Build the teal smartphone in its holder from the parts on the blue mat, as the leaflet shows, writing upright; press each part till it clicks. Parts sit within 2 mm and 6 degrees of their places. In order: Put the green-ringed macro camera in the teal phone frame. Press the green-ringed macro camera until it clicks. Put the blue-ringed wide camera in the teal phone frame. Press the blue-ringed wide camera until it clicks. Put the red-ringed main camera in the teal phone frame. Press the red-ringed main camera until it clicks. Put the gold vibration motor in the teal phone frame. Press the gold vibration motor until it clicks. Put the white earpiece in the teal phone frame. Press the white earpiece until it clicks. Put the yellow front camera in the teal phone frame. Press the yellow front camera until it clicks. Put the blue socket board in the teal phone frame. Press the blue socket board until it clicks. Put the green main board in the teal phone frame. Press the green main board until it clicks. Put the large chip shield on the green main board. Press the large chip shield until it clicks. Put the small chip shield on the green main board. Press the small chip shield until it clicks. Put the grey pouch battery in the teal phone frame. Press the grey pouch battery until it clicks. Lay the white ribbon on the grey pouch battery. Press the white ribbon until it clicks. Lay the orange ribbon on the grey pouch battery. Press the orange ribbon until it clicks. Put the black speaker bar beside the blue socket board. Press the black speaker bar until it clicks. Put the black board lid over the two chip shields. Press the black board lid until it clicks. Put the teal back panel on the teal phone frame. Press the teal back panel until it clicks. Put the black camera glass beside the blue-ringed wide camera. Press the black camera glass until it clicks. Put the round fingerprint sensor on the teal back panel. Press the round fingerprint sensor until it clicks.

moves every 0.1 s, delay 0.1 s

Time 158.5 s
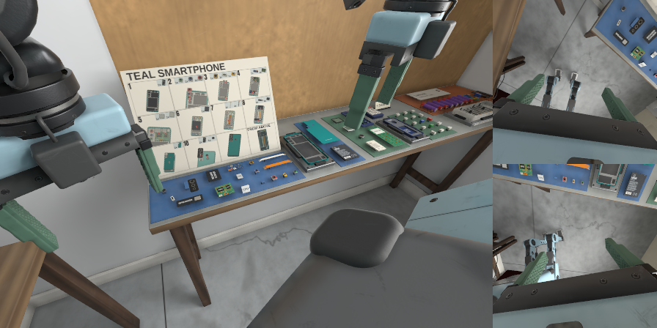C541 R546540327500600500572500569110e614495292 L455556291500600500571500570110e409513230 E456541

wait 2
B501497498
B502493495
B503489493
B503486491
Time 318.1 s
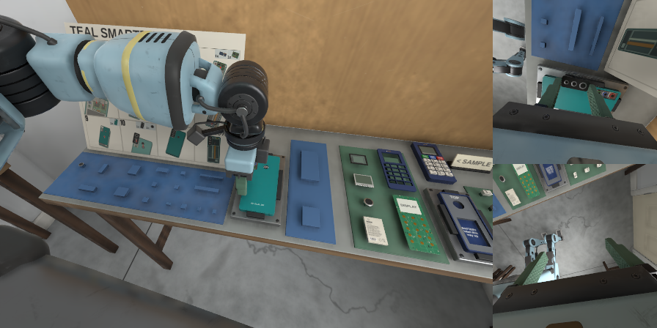C550 R606537240500600500596500473110e609492164 L498598322499600500516500599051e422533317 E516550

L510503533
hold
L499499502
L499499502501500500500
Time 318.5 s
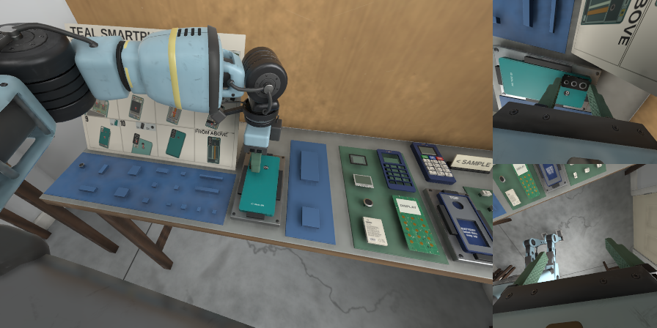C550 R606537240500600500596500473110e610492164 L504600336499600499516501599051e430535317 E516550

hold
L499501500
L499502500
L500503500
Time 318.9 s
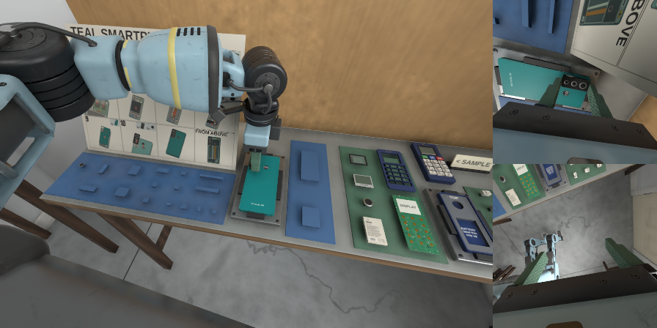C550 R606537240500600500596500473110e610492164 L504600337499600500516500599051e430535317 E516550

hold
L500502500
hold
L500501501500500500504
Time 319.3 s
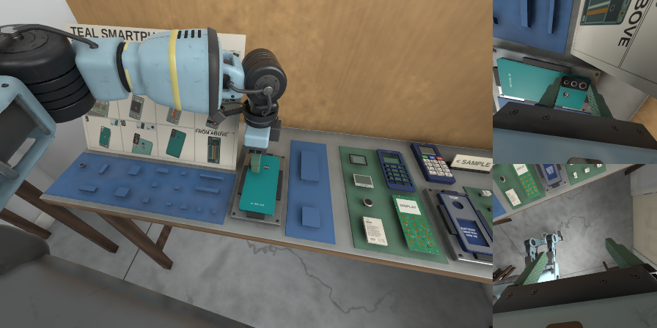C550 R606537240500600500596500473110e610492164 L504601337499600500516500599051e430536317 E516550

hold
hold
hold
L500499499
L500495499
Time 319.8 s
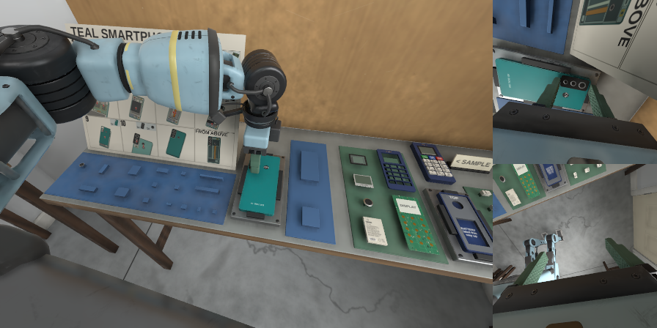C550 R606537240500600500596500473110e610492164 L504602337499600500516500599055e430536317 E516550

L500494500
L500496501
hold
hold
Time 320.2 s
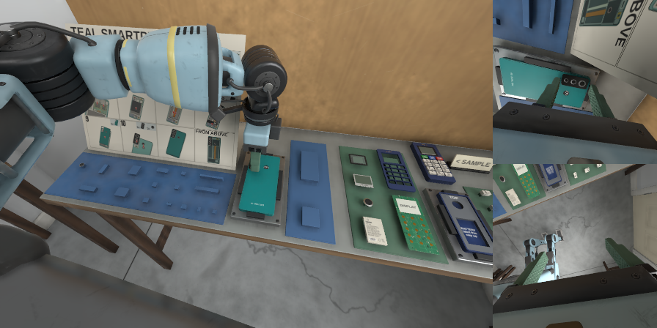C550 R606537240500600500596500473110e610492164 L504600337499600500516500599055e430535317 E516550

hold
L500500500500500500460
L499500500500500500460
L499500500500500500460
L499500500500500500462
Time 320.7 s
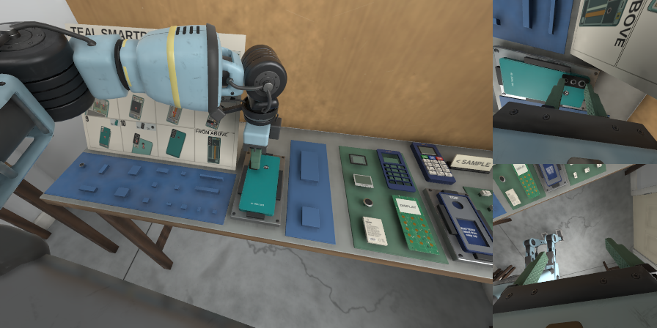C550 R606537240500600500596500473110e610492164 L504600337499600500516500599023e430535317 E516550

L499501500
L500502500
L500504500
L500505500
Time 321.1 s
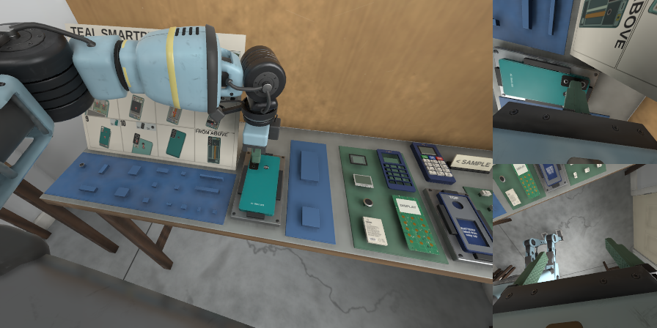C550 R606537240500600500596500473110e610492164 L504601337499600500516500599000e430536317 E516550

L500505500
L500506500
L500509499
L500511499
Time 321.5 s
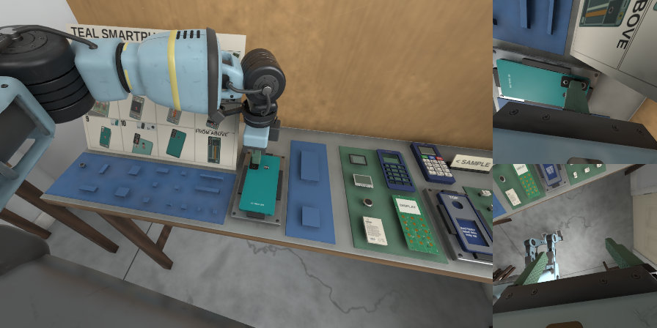C550 R606537240500600500596500473110e610492164 L504601337499600500516500599000e430536318 E516550

L500512499
L500513500
hold
hold
hold
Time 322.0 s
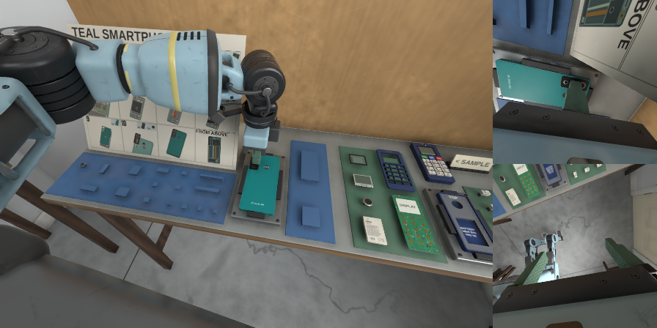C550 R606537240500600501596500473110e610492164 L504602337499600501516499599000e430536318 E516550

L500503500
L497494495499500500523
L485491475
L471491452
L459495455e456490493
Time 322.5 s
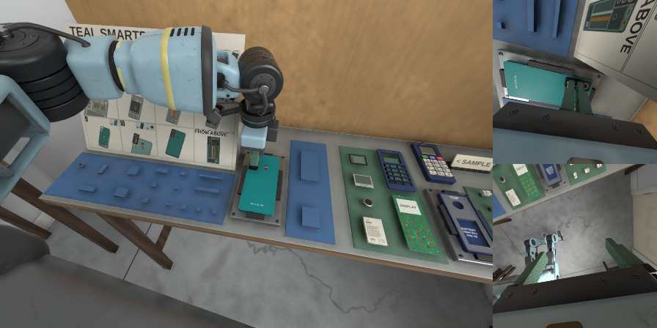C550 R606537240500600500596500473110e610492163 L499599330499600500516500599019e421534316 E516550

L449498491
L441500522
L437500533
L436501529e451503478
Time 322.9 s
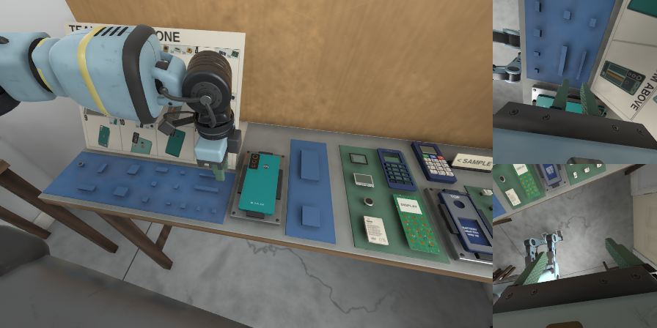C550 R606536240500600500596500473110e609492163 L480597326499600500516500599023e405533312 E516550

L435500521e452502474
L435500513e452503470
L433501506e454506466
L432500504e457507463
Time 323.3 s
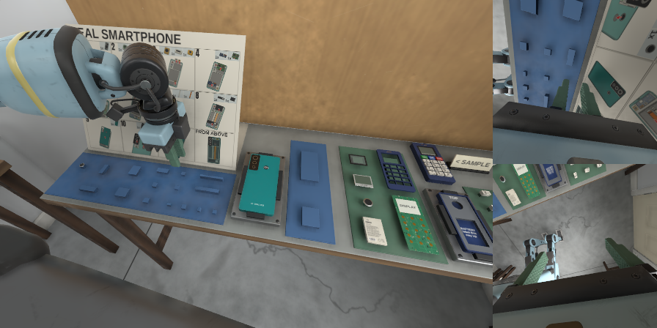C550 R606538240500600500596500473110e610492164 L452599336499600499516501599023e384536301 E516550

L432500502e460508461
L433500501e466508461
L431500500e469508459
L434500500
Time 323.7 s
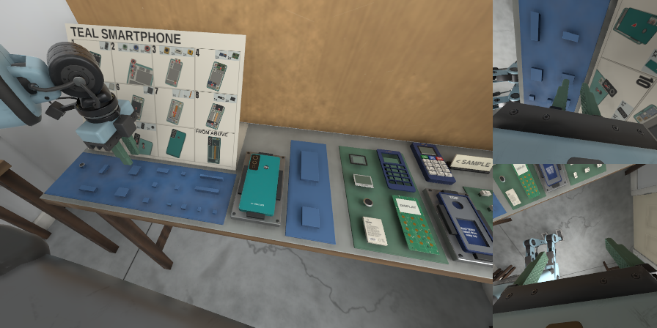C550 R606537240500600500596500473110e610492164 L423599336499600499516501599023e366539284 E516550

L440500500
L450502500
L465508501
L479511501
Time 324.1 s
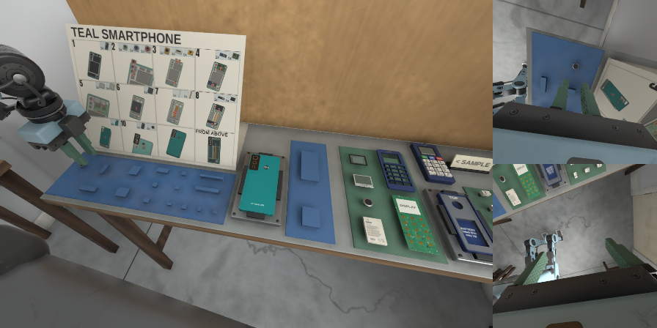C550 R606538240500600500596500473110e610492164 L395599336500600499516501599023e357542268 E516550

L490508500
hold
hold
hold
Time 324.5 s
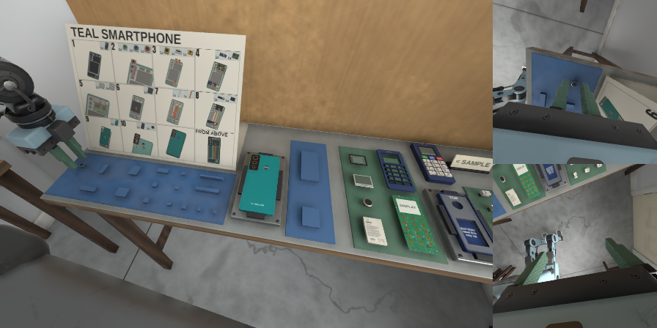C550 R606538240500600500596500473110e610492164 L391602336499600499516501599023e357543267 E516550

L501504500
L502507500
L501508500
L501506500
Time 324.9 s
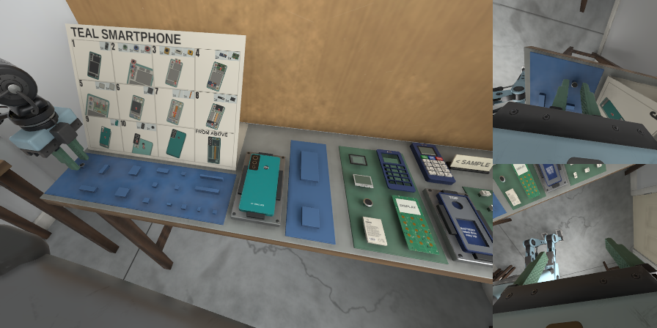C550 R606538240500600500596500473110e610492164 L391604336499600499516501599023e357543267 E516550

L500504500
hold
hold
L500500500500499500496
hold
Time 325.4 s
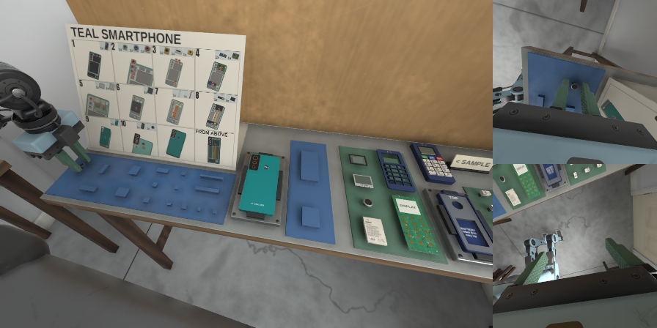C550 R606538240500600500596500473110e610492164 L391605336499600499516501599023e357543268 E516550

L500500500500500500496
L500500500500500500496
hold
L500500500500500500496
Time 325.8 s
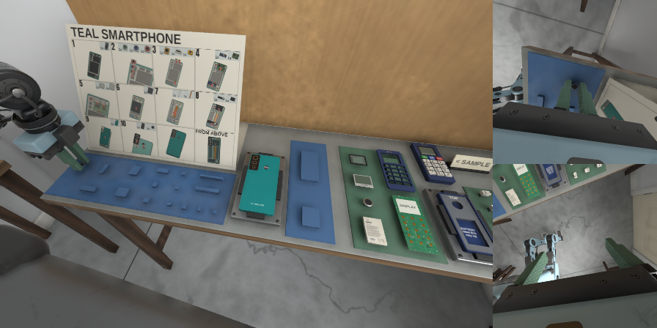C550 R606538240500600500596500473110e610492164 L391605336499600499515501599015e357543268 E516550

hold
L500500500500500500497
hold
hold
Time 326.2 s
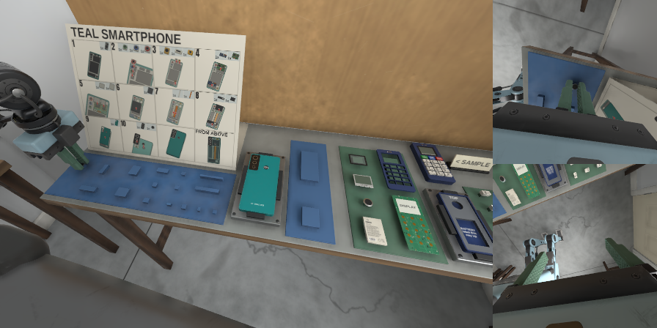C550 R606538240500600500596500473110e610492164 L391605336499600499515501599011e357543268 E516550

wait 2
L500494500
L502488500
L513486499
L528487499
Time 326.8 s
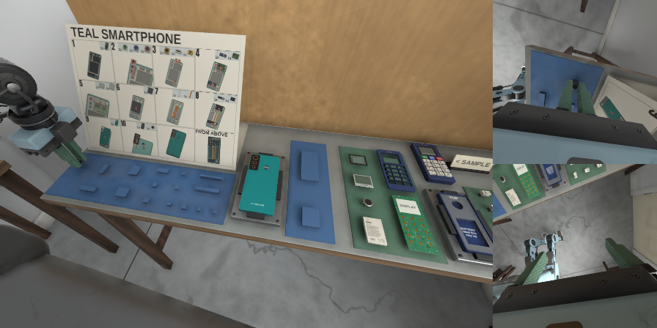C550 R606538240500600500596500473110e610492164 L394601336499600499515501599011e357543268 E516550

L545492498
L558497498e515492530
L564500498500501500500e520491535
L563500498e525491537
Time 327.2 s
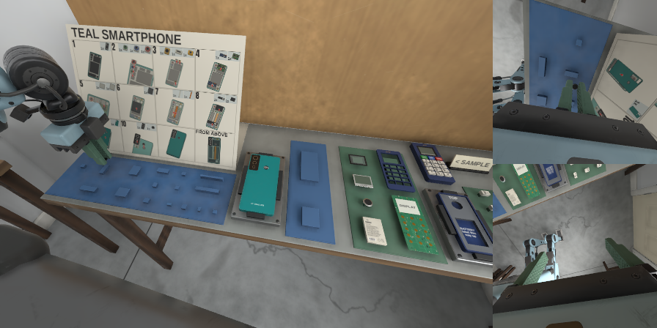C550 R606538240500600500596500473110e610492164 L413599336499600499516501599011e361541276 E516550

L563501497500500500500e529492537
L563500497e533492537
L562500495e537493536
L564500494e540493535
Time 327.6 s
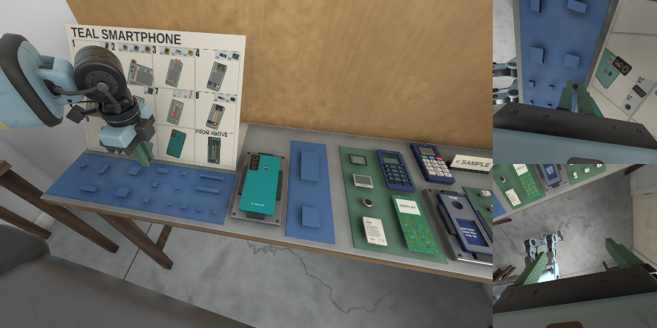C550 R606538240500600500596500473110e610492164 L440599334498600499516501599011e373537292 E516550

L562500493
L561500492
L562500491
L563500490e554497524
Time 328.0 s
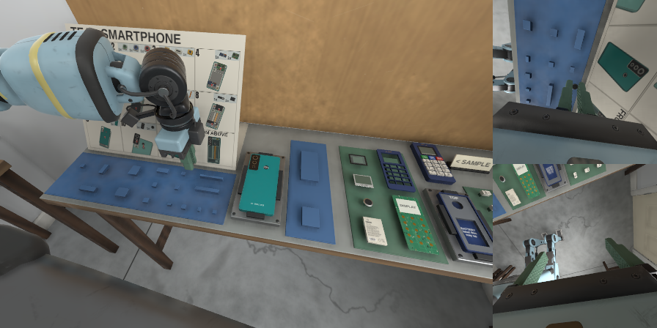C550 R606537240500600500596500473110e610492164 L467599331498600500516501599011e392535306 E516550

L562500490e557496520
L560500493e556497515
L558500497500501500500
L552500503
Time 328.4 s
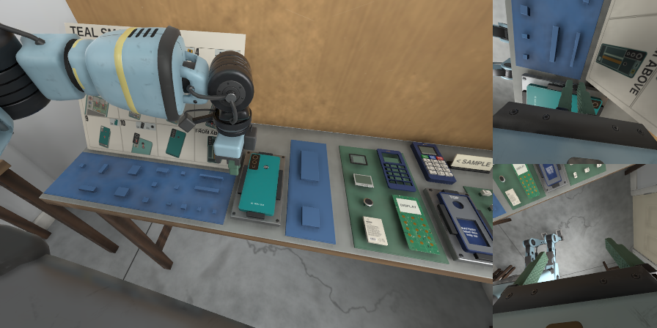C550 R606537240500600500596500473110e610492164 L497599328498600500516501599011e422534317 E516550

L540503511
L528504515
L513504511
hold
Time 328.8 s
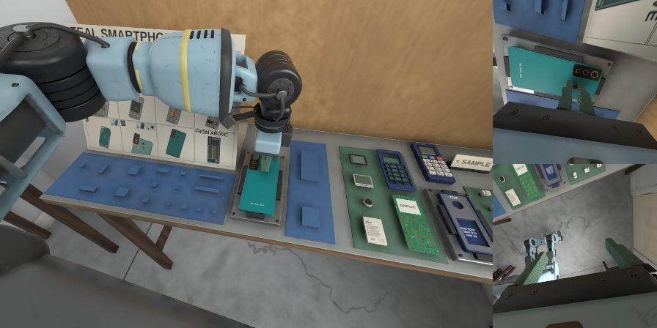C550 R606537240500600500596500473110e610492163 L510601332498600499517501599011e436536317 E516550

hold
hold
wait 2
L500501500
L501502500
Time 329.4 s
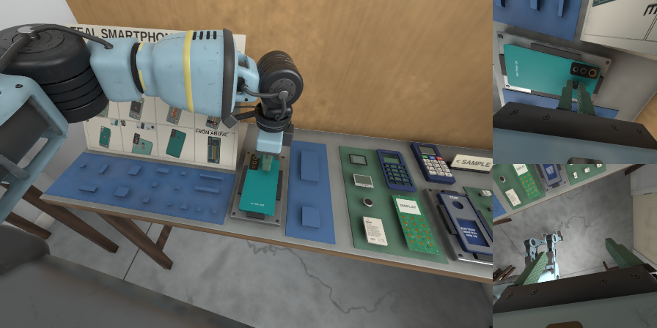C550 R606537240500600500596500473110e610492164 L510601333498600500517500599011e435536317 E516550

L500502500
L500502500
hold
L500501500500500500505
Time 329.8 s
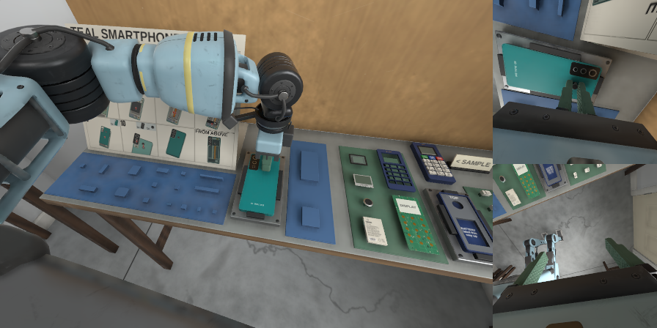C550 R606537240500600500596500473110e610492164 L510601333498600500517500599011e436536317 E516550

hold
hold
hold
hold
L500497500
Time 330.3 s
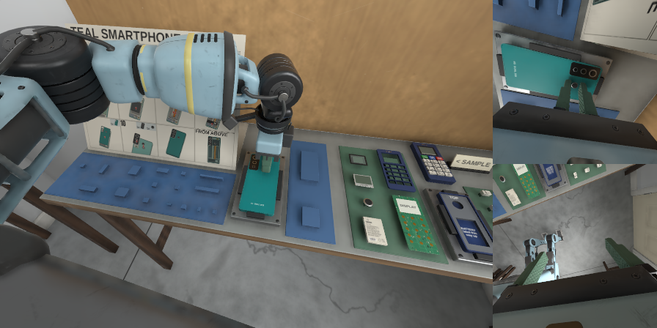C550 R606537240500600500596500473110e610492164 L510602333498600500517500599016e436536318 E516550

L500495500
L500496500
hold
hold
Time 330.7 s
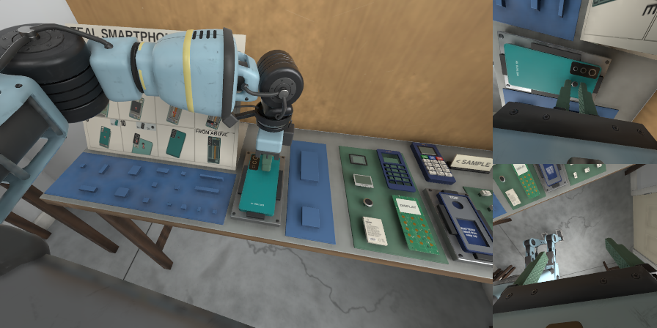C550 R606537240500600500596500473110e610492164 L510600333498600500517500599016e435536317 E516550

L500500500500499500484
hold
L500501500
L500502500
L500503500
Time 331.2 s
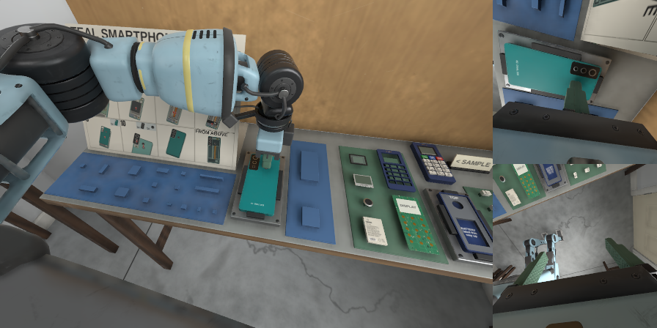C550 R606537240500600500596500473110e610492164 L510600333498600500516500599000e435536317 E516550

L500504500
hold
L501501500
L501501501
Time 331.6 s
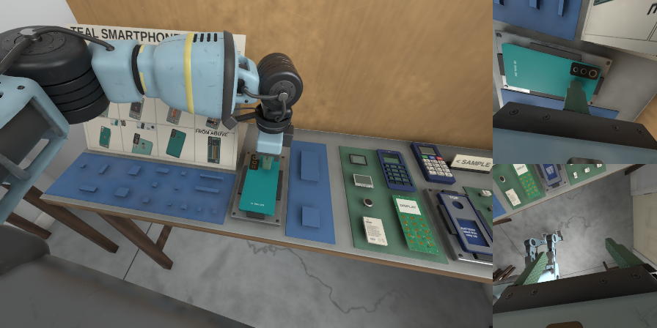C550 R606537240500600500596500473110e610492164 L510601333498600500516500599000e435536318 E516550

L500501501
L499501501
L498501500
L499501499
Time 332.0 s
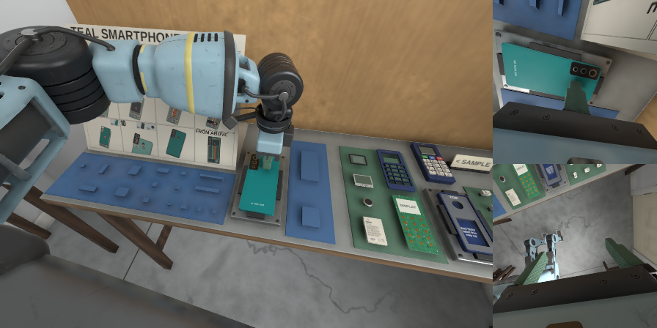C550 R606537240500600500596500473110e610492164 L510601333498600500516501599000e436536318 E516550

hold
L500503499
L500505500
L500506500
L500508500
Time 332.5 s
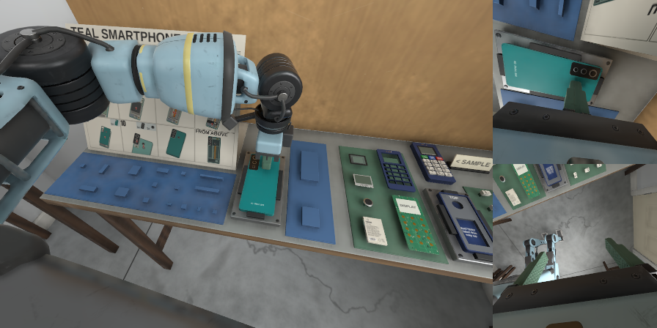C550 R606537240500600500596500473110e610492164 L510602333498600500516500599000e435536318 E516550

hold
hold
L500499500
L498487499500501500540
